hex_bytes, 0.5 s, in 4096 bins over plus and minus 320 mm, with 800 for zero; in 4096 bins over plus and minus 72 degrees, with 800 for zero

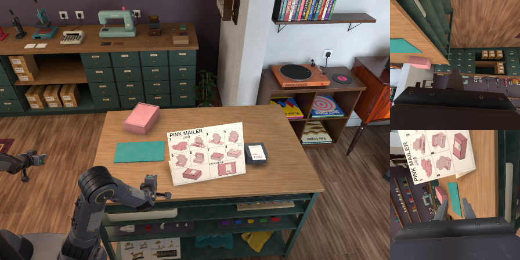R -184 1064 851, 7 50 86, -4 87 -50, 34. L -777 1063 1005, 11 59 80, -99 0 14, 0. Base. Camera 1249, 0 66 75, 100 -1 0

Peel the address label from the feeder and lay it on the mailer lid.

7FF7FF802800800800B10800800801800800800FFF8126BC8CD
